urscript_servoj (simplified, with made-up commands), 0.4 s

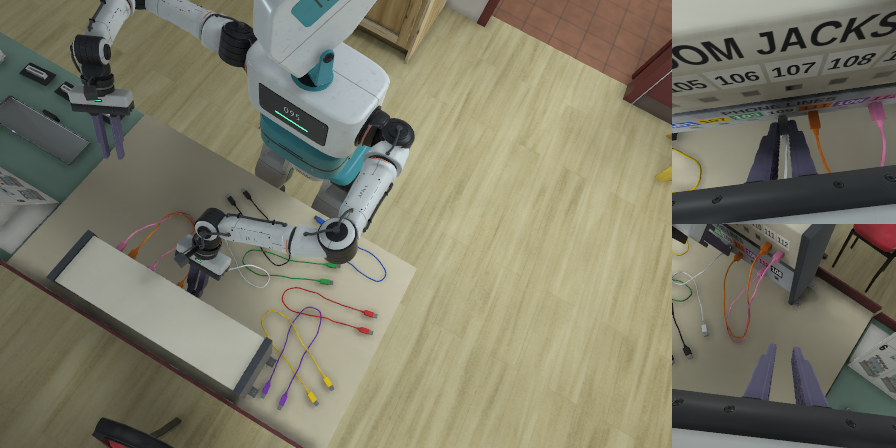R joints 110 88 -92 118 100 -75 -1, 443 -343 1030, 42 28 -86, 55 -84 0, 24. L joints 93 9 -105 82 66 -71 84, 593 13 876, 48 4 -88, 7 -100 0, 14. Torso joints 335. Base. Camera 710 347 2099, -38 -10 -92, -54 83 13
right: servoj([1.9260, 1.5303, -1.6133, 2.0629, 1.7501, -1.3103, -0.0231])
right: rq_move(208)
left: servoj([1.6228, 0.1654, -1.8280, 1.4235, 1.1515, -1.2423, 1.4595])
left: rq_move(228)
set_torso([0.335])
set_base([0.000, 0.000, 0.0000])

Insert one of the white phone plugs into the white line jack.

right: servoj([1.9225, 1.5229, -1.6164, 2.0529, 1.7500, -1.3074, -0.0262])
left: servoj([1.6089, 0.1585, -1.8405, 1.3925, 1.0984, -1.2096, 1.4630])
left: rq_move(255)
